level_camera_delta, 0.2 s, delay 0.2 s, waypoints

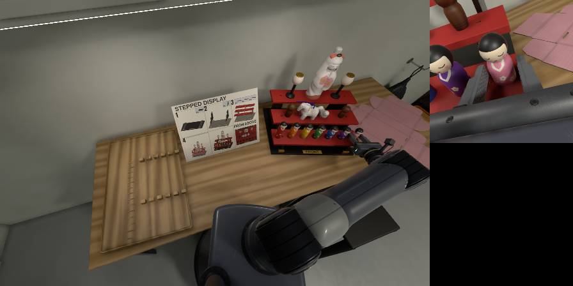R 718 728 515, 2 26 96, 100 0 -2, 42. Base. Head 6 57. Camera 825, 0 84 54, 100 0 0

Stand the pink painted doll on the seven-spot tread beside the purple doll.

R500498494500499500500 B500500500
